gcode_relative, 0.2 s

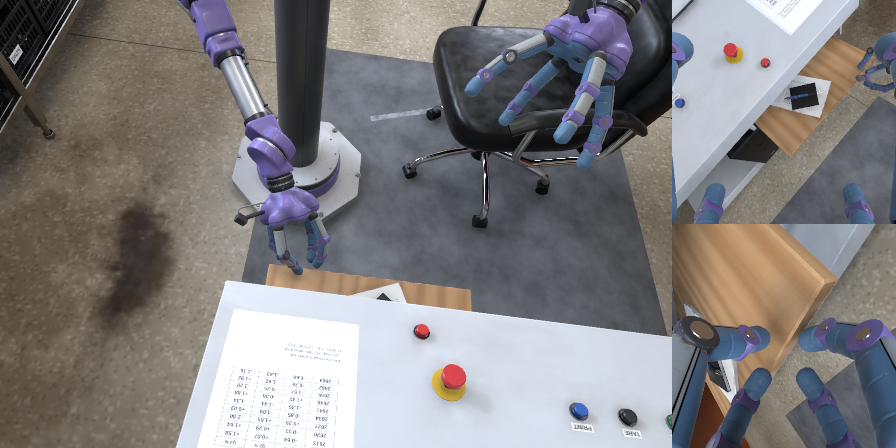R 598 -301 8, 74 -7 -67, -41 75 -52, 42, tips 0 -31 179, 31 1 179, 0 31 179, -31 0 179. L 727 22 467, 29 -69 -67, -74 -60 30, 195, tips 0 110 179, 110 0 179, 0 -110 179, -110 0 179. Camera 976 -526 999, -38 30 -87, 49 87 8

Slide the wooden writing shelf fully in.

T1 G91 G1 X14.1 Y-10.6 Z-0.3 A0.0 B0.0 C0.0 S42.3
T2 G91 G1 X0.0 Y-0.1 Z0.0
